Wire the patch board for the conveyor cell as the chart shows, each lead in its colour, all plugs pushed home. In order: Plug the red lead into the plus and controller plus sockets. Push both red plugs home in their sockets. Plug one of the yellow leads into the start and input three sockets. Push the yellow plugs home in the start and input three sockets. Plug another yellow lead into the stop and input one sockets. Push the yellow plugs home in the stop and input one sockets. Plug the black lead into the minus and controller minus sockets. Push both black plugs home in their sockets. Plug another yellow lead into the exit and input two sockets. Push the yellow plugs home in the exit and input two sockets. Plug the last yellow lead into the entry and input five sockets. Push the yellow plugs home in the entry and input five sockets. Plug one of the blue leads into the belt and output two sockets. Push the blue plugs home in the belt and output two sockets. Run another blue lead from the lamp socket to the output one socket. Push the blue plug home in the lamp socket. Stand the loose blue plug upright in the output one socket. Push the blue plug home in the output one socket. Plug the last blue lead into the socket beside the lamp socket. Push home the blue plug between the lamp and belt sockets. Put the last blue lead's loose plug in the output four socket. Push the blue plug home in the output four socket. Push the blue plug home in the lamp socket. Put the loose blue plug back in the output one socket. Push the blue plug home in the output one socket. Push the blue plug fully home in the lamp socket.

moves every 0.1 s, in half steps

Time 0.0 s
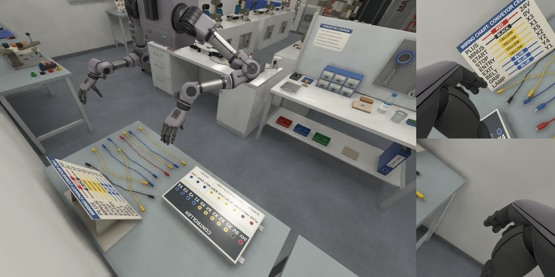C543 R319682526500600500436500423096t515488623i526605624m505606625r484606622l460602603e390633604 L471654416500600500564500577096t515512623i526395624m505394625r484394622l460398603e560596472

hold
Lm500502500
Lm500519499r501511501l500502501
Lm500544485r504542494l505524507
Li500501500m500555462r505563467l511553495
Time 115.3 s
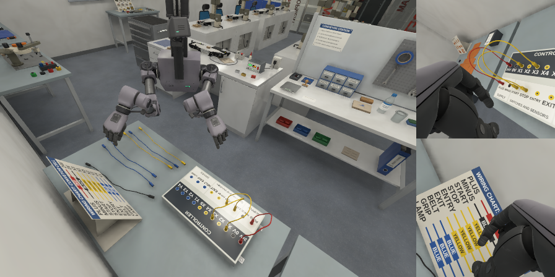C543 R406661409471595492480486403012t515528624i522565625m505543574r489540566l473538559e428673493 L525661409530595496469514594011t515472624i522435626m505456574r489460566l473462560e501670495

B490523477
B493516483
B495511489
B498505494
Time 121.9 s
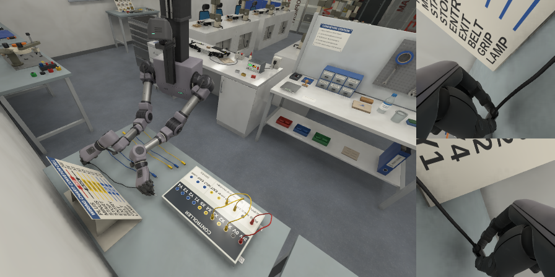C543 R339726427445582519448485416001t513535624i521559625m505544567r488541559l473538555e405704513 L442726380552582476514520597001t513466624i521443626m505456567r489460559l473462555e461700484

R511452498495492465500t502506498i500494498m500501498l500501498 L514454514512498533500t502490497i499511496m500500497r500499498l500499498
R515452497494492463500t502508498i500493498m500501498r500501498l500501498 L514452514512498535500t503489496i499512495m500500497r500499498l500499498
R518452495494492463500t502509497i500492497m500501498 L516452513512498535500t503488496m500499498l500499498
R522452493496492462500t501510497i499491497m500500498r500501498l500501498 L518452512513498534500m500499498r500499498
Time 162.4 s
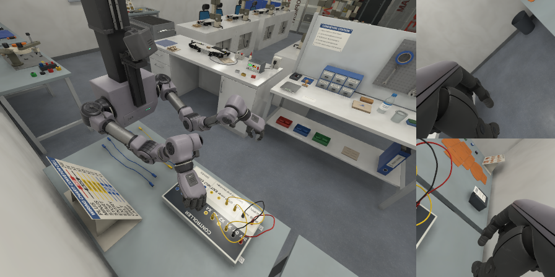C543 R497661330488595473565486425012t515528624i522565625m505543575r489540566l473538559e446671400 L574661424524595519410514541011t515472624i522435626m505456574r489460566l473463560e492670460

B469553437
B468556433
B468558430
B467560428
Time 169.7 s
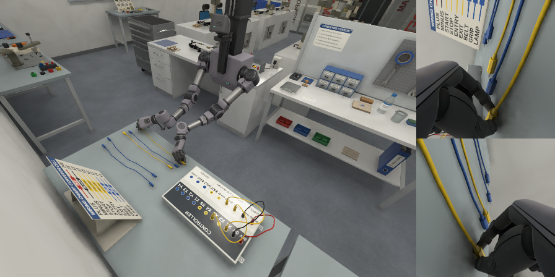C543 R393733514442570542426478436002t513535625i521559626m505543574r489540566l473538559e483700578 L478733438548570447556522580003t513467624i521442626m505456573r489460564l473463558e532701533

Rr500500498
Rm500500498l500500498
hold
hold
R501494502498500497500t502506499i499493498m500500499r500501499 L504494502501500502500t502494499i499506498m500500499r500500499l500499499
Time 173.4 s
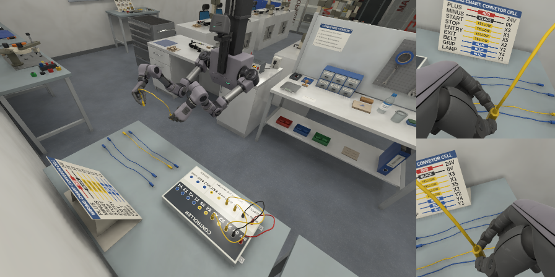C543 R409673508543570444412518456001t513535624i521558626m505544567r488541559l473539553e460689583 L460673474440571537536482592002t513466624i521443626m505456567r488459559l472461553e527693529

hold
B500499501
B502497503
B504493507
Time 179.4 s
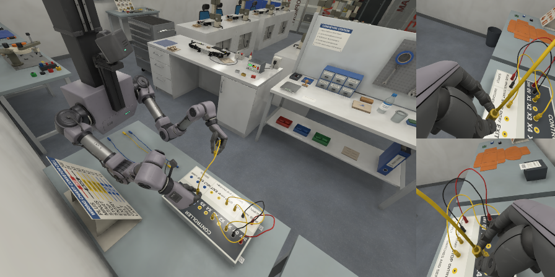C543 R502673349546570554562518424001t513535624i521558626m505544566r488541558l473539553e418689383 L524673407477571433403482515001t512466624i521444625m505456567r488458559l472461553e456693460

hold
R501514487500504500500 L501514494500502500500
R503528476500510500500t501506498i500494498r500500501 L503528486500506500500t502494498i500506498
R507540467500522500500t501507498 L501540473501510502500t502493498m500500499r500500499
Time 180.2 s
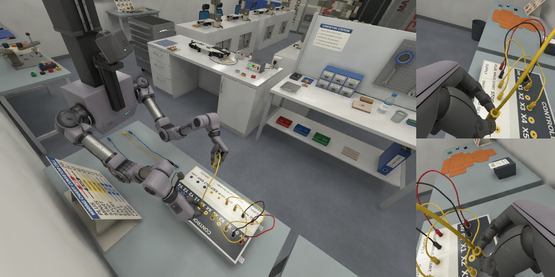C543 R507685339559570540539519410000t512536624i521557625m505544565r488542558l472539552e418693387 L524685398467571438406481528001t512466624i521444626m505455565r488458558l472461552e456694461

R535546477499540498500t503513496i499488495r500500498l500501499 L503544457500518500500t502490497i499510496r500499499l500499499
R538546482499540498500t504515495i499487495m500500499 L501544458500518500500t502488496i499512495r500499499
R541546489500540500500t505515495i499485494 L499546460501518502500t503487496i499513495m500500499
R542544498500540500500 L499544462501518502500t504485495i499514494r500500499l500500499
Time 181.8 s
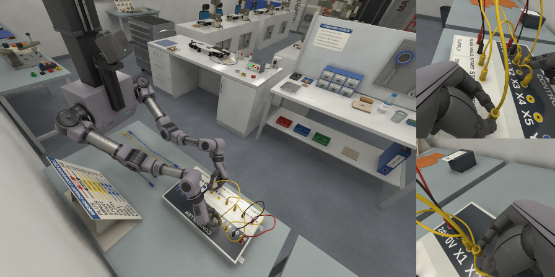C543 R528715339571570505488518402000t513537624i521558626m505545564r488542557l472540551e426687400 L524715382452570448416480550001t513466624i521444626m505455564r488457557l472460552e458692461

hold
hold
hold
hold
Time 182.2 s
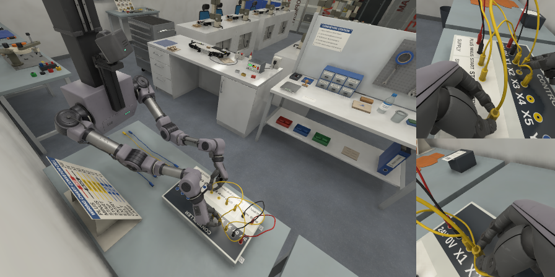C543 R528715339571570505489518402000t513537624i521558626m505545564r488542557l472540552e426687400 L524714382452570448416480550001t513466624i521444626m505455564r488457557l472460552e458692461

L500500500501500497500
L501500502499500496500
L500500500499500496500
L503500501499500496500
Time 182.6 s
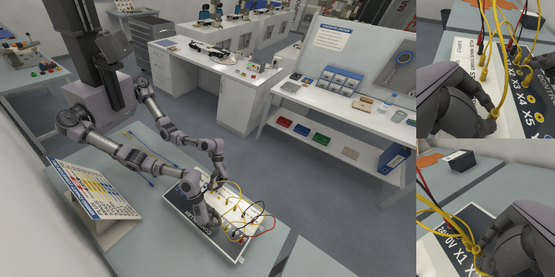C543 R528715339571570505489518402000t513537624i521558626m505545564r488542557l472540552e426687400 L524715382454571448415482550001t513466624i521444626m505455564r488457557l472460552e457693461

R501502502 L502500499
R501504502 L500504500
R501506502 L498506501
R500508500 L498506501
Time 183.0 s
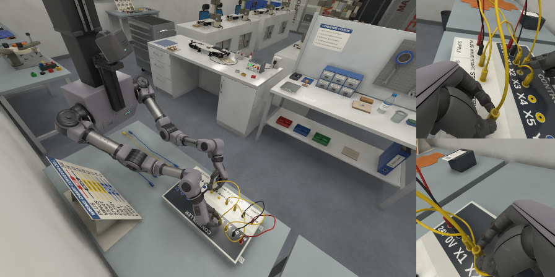C543 R528715339571570505489518402000t513536624i521558626m505545564r488542557l472540552e426687400 L524715382454572447415483550001t513466624i521444626m505455564r488457557l472460552e457693461

R500508500 L500506500
R500510500t502509498i499490497 L500508500
Rt503510497i499489496
Rt503512496i499487495m500500499r500500499 L499504503t501493498
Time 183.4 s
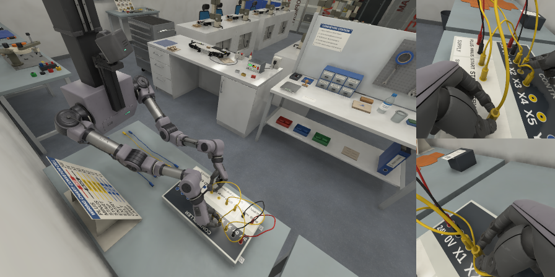C543 R528716339571570505489518402000t513536624i521558626m505545564r488542557l472540552e426688400 L524716382454572447415483550001t513466624i521444626m505455564r488457557l472460552e457693461

Rt503514495i499485494
Rt503516495i499484494l500500499
Rt503517494i498483493r500501500
hold
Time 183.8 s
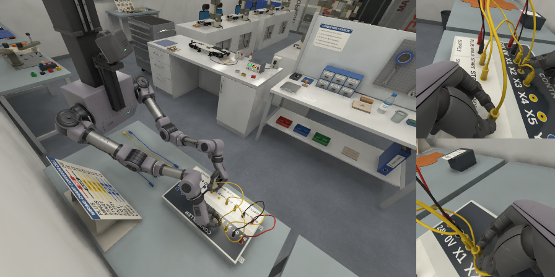C543 R528716339571570505489518402000t513537624i521557626m505545563r488543556l472540551e426688400 L524716382454572447415483550001t513466624i521444626m505455564r488457557l472460552e457693461

Rt504518493i499482492 Lt501492498i499508497
R497506502t504520493i498480491 L500504500t501490497i499510496
R495510503t504521492 L498506501t502487496i499513495
R495512503 L498508501t503485495i499514494m500500499r500500499l500500499
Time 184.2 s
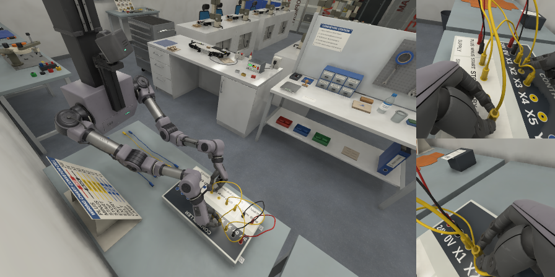C543 R528717339571570505489518402000t513537624i521557626m505545563r488543556l472540551e426688401 L524717382454572447415483550001t512466624i521445625m505455564r488457557l472460552e457693461

R497514502500500500500 Lt503483494i499516493
R497516502 L497508502t504481494i499517492
R495516503 L497510502t504480493i499518491
R495516503
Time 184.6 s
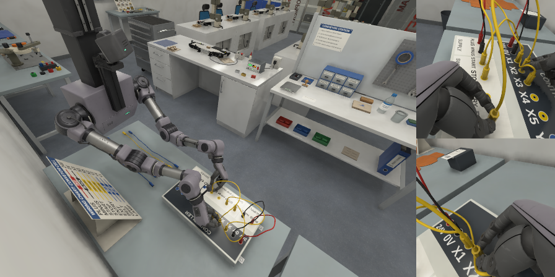C543 R528717339571570505489518402000t513537624i521557626m505545563r488543556l472540551e425689401 L524717382454572447415483550000t512465624i521446625m505455563r488457556l472460551e457694461

R495516503 L496510501i499517492
R497514502
hold
R498510504
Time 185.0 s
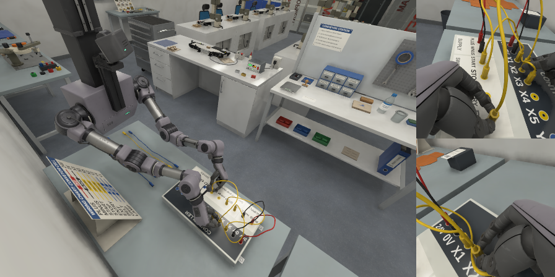C543 R528718339571570505489519402000t513537624i521557626m505545563r488543556l472540551e425689401 L524718382454572447415483550000t511465624i521446625m505455563r488457556l472460551e456694461

R498506504 L497502499
R499504503
hold
hold
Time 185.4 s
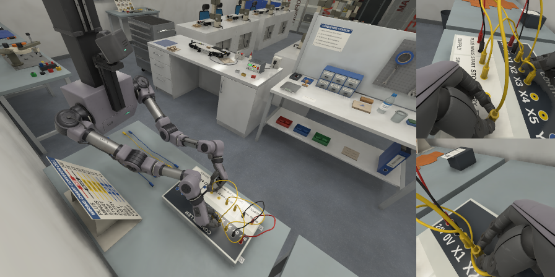C543 R528717339571570505489519402000t512538624i521557626m505545563r488543556l472540551e425688400 L524717382454572447415483550000t511465624i521446625m505455563r488457556l472460551e457694461

Ri498479491 Lt505483495i499515494
Rt505515494i499484493m500500501r500499501l500500501 L500502500t502493498i500506498
Rt504504498i500495497m500499506r500498505l500499504 Lt500501500i500500499
Rt503494500i501504499m500499509r500499507l500499506 Li500500499
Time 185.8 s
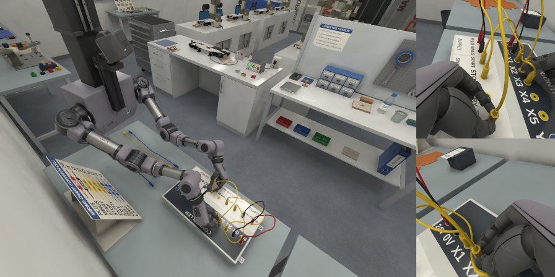C543 R528718339571570505489519402000t514537624i521559625m505544567r488542559l472539553e425688400 L524717382454572447415483550002t511467624i521444625m505455563r488457556l472460551e457693461

Rt502492501i500506500m500501507r500499505l501498507 Lt500501500i500499500
Rt501491501i500506501m500500506r500499505
Rt500492501i500504501l500499503 Lt500502500i500498500
Rt500492500i500501500r500499503 Lt501505500i501495500m500501502r500501502l500501502
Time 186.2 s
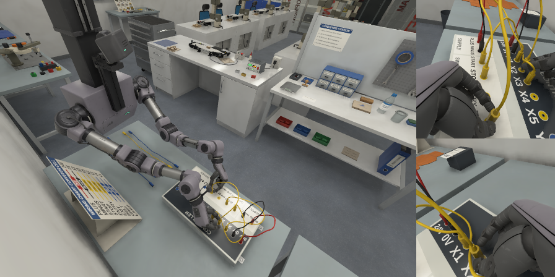C543 R528718339571570505489519402007t516532624i522564626m505544574r489541565l473538559e425688400 L524718381454572447415483550004t511468624i521443625m505455563r488457556l472460551e457693461

Lt503505500i501494500m500501506r500501505l500501504
Rt499493501i500499500 Lt503502500m500502507r500503506l500501504
R502500506t499493501 Lm500501507r500502506l500501505
Rt499493501 L499500503t501499500m500500505r500501505l500501504
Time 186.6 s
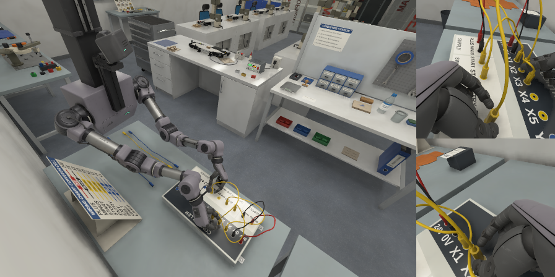C543 R528718339571570505489519402009t516530624i522564626m505544574r489540566l473538559e425688400 L524718381454572447415483550009t514472624i522437625m505457571r489460563l473462556e457693461

Lm500499504l500501504
R502494506t499493501 L498496501r500500502
R503490505 L498490501
R505490504t499494501 L498490501r500500501
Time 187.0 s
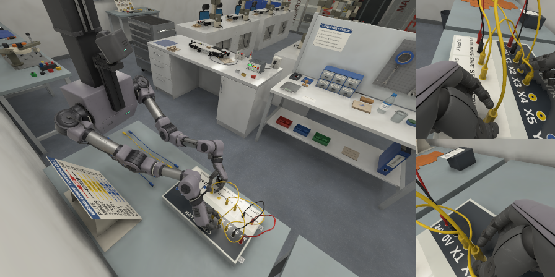C543 R528717339571570505489519402011t515528624i522564626m505544574r489540566l473538559e425688400 L524716381454572447415483550009t514471624i522437625m505456574r489460565l473462559e456693461

hold
R502494503
hold
Rt500497501
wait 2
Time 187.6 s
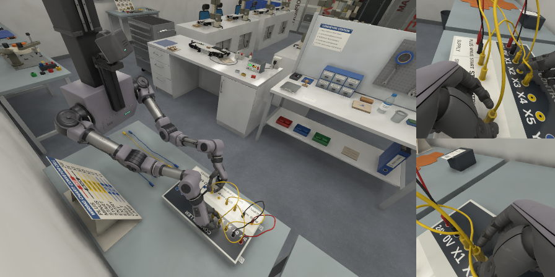C543 R528717339571570505489518402012t514527625i522564626m505544574r489540566l473538559e426688400 L524716381454572447415483550009t514471624i522437625m505456574r489460566l473462559e456693461

R504488502t500498500 L501494502
R507474503t500501500i500498500 L501484502i500499500
R508470502t501506500i500495500 L503480501t501497500i500502500
R506480501t501507500i499494500 Lt501495500i500503500
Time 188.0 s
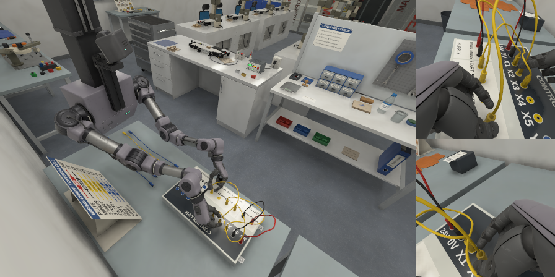C543 R529713339571570505489518402006t514531625i522561626m505544574r489540566l473538559e426686400 L524713382454572447415483550008t515470624i522438625m505456574r489460566l473462559e457693461

Rt501507500i499493500 L500498500
Rt501506500i500493500 Lt500496500i500503500
Rt500506500i499493500 Lt500496500i500503500
Rt500503499 Li500503500
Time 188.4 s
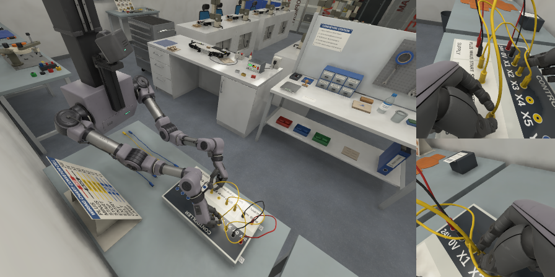C543 R529713339571570505489518402000t514537625i521555627m505544574r489540566l473538559e427686400 L524713382454572447415483550001t515465624i521441625m505456574r489460566l473462559e457693461

Rt501508498i499490497m500500499r500500499 Lt500496500i500504500
Rt502514496i499486495m500500497r500500497l500500498 Lt500496500i500504500
Rt503518495i499484494 Lt500501500i500504500
Rm500500497r500500497l500500497 Lt500499500i500502500
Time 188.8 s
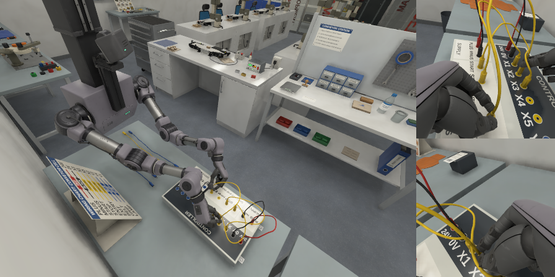C543 R529713339571570505489518402000t513538625i521552626m505544572r489540563l473538558e427686400 L524713382454572447415483550000t515464625i521444626m505456574r489460566l473462559e457693461

Rt502513496i499489496m500500497r500500497 Lt500493498i499505498m500500499r500500499
Rt502511497i499490497m500500497l500500498 Lt501491497i500506497m500500497r500500497l500500498
R498506501m500500497r500500497l500500498 L500504500t500491497i499507497
R497512502m500500497l500500498 L498510501t501492498m500500497r500500497l500500497
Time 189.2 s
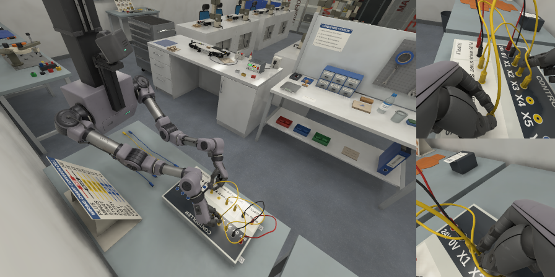C543 R529713339571570505489518402000t513537626i521551626m505544568r489540560l473538555e426686400 L524713382454572447415483550000t515462624i521445625m505456571r489460563l473462558e457693461

R496518505t503513496i499489496m500500497r500501498l500501498 L498514501m500500497r500499498
R495524503t503515496i499488496m500500497r500501498l500501498 L496518505r500499498l500499498
R493526504t503517495i499487495r500501498l500501498 L493522504
R492528506t502518494i499485494m500501498r500501498l500501498 L492524506
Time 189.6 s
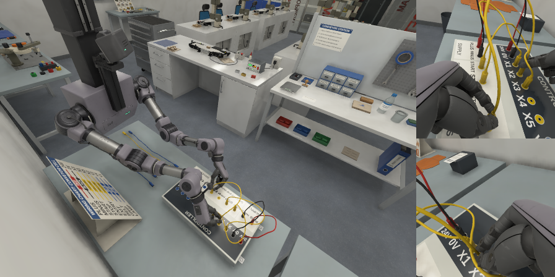C543 R529713339572569505489518402000t515536626i521551626m505544565r488541558l473539553e426688401 L524714382455571447415484550000t517463625i521445625m505456569r489459561l473461555e456693461

R493530507t502520493i499484493m500501498 L489524505
Rt502521493i499483493r500501499l500501499 L489524505
R492530506r500501499l500501499 L489524502
R492530503 L492524503
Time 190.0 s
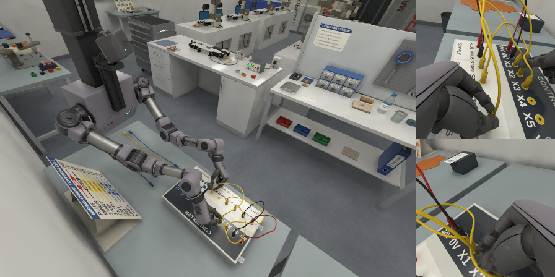C543 R529714339572569505489518402000t515536626i521551626m505545563r488543556l472540551e426688401 L524714381455571447415484550000t518464625i521446625m505456569r489459561l473461555e456694461

R489530502 L492522503
L493522504
R489528505 L492522506
R490526507 L491522508
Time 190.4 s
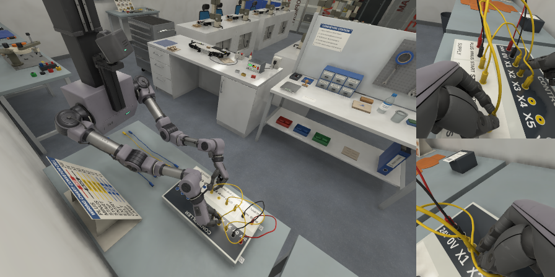C543 R529715339572569505489518402000t515536626i521550626m505545563r488543556l472540551e425688401 L525714382454571447415484550000t518464625i521446625m505456569r489459561l473461555e457693461

R491520508
L490522507
hold
hold
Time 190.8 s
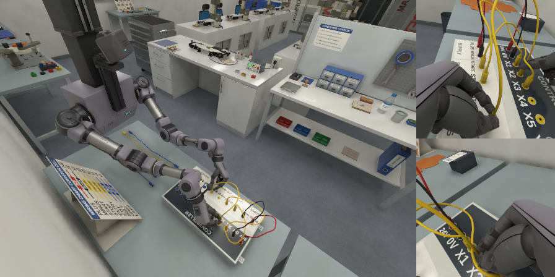C543 R529715339572569505489518402000t515536626i521551626m505545563r488543556l472540551e425689401 L525714382455571446415484550000t518464625i521446625m505456569r489459561l473461555e456694461

R493520507
hold
hold
L490510507t499495498i500503499
L490502507t500499500i500501500
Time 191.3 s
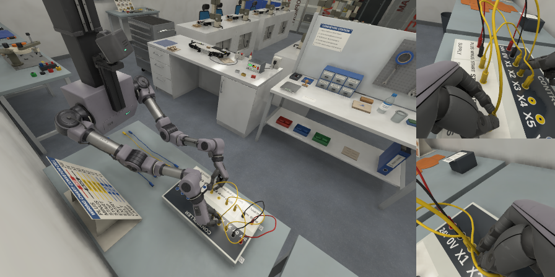C543 R529715339572569505489518402000t515536626i521551626m505545563r488543556l472540551e425689401 L524714382454571447415483550000t518464625i521446625m505456569r489459561l473461555e456694461

L491502504t500501500i500499500
L494502502
Lt501501500i500499500
Lt501502500i500499500
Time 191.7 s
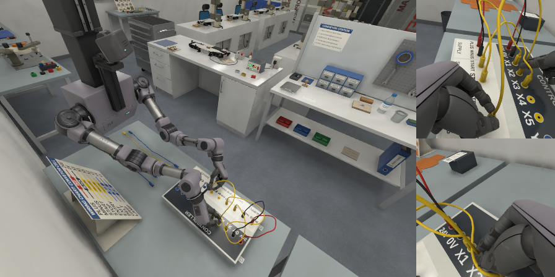C543 R529715339572569505489518402000t515536626i521551626m505545563r488543556l472540551e425689401 L524714382454572447415483550000t518465625i521445625m505456569r489459561l473461555e456694461

Lt501505500i501495500
Lt499506499i501491500m500500503r500501502l500501502
Lt498504499i501489500m500500504r500501504l500501503
Lt497502500i500494501m500500504l500501503
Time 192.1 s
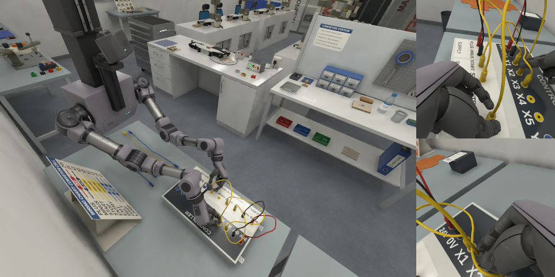C543 R529715339572569505489518402000t515536626i521551626m505545563r488543556l472540551e425688401 L524714382454572447415483550009t517471624i522437625m505456571r489460563l473462557e456694461

L496504505i500499501m500500503r500500503l500500502
Lt499500500i500502501
L496504505i500502500l500500501
hold
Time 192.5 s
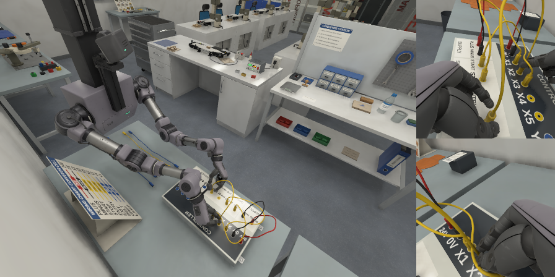C543 R529715339572569505489518402000t515536626i521551626m505545563r488543556l472540551e425688401 L524714382454572447415483550010t516471625i522436626m505456574r489460566l473462559e456694461

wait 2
L497512499
L499520498t500499500i500502500
L499518498t499495500i499505500
hold
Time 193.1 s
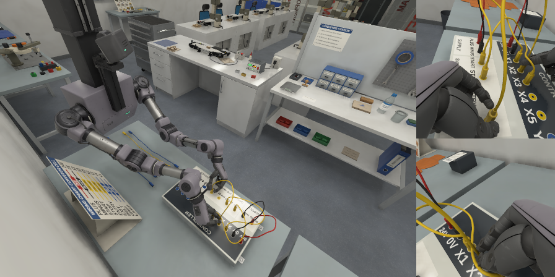C543 R529715339572569505489518402000t515536626i521551626m505545563r488543556l472540551e425688401 L524717382454572447415483550007t515470624i522438626m505456574r489460566l473462559e456694461

Lt500495500i500505500
Lt500495500i499506500
Lt500499499i500502499
Lt501488496i499512495m500500499r500500499l500500499
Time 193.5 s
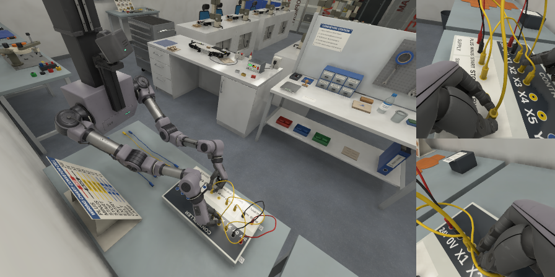C543 R529715339572569505489518402000t515536626i521551626m505545563r488543556l472540551e425688401 L524717382454572447415483550003t515467625i521442626m505456574r489460566l473462559e456694461

Lt503477491i498522489m500500497r500500497l500500497
Lt504469486i497528484
Lm500500497r500500497
L495504503t506470487i498528485m500500497r500500497l500500498
